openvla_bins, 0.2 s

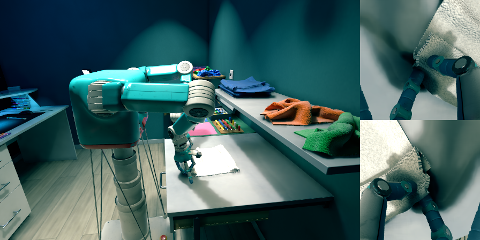R 30 248 899, 19 92 33, -96 25 -15, 3, tips 0 -13 121, 93 0 111, 0 3 124, -93 0 111. L 29 175 1099, 18 93 32, 97 -12 -22, 10, tips 0 21 124, 96 0 108, 0 -2 125, -96 0 109. Base. Camera 1298, -3 -94 -33

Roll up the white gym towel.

128 128 128 128 128 128 0 128 128 129 125 128 130 128 128 129 131 128 131 128 128 128 128 128 128 0 128 110 118 124 128 131 128 151 107 130 128 131 128 128 128
